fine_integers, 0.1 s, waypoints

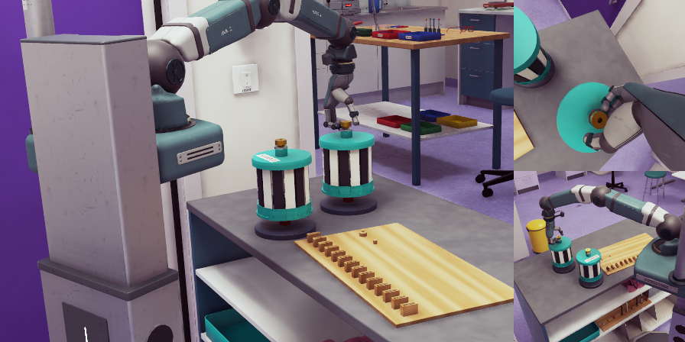R 711 23 218, -9 -59 -80, 13 79 -60, 31, tips 15 22 124, 23 68 96, 4 68 101. Base. Camera -900 -1119 628, 71 65 -25, 66 -75 -6
71090,2293,21769,-2353,-29245,9782,3074,1543,2245,12384,2318,6809,9588,431,6829,10130,0,0,0

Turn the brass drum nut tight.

71383,2379,21856,5588,-30442,10176,2980,1558,2231,12383,2317,6840,9585,442,6885,10141,-9,0,-9
